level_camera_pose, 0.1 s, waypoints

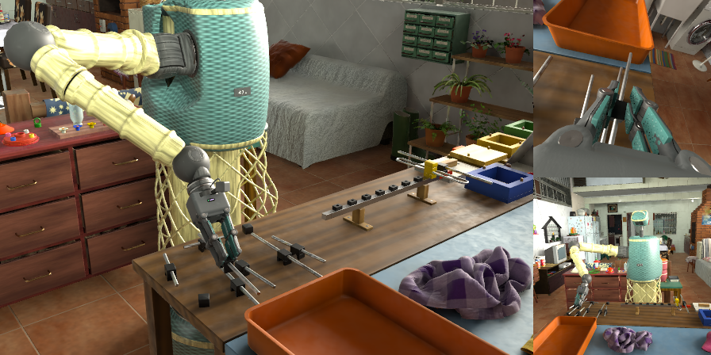R -87 617 1114, 38 64 -67, -87 0 -50, 21. Base. Camera 706, 0 37 93, 100 0 0
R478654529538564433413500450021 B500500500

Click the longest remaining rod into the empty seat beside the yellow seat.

R499646547538564433413500450010
